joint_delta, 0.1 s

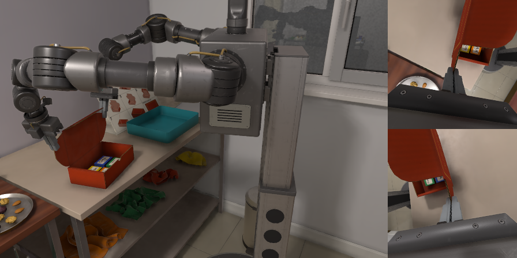R joints 102 20 -118 78 -51 24 -108, 625 -131 180, 2 31 -95, 99 -13 -2, 1. L joints 98 21 -112 65 -63 28 -133, 645 179 179, -2 -31 -95, -100 4 1, 1. Torso joints 822. Base. Camera -32 982 649, 20 -89 -40, -98 -22 -1

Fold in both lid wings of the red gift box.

R493525540575484403657499 L482561571623496382699499 B500500500
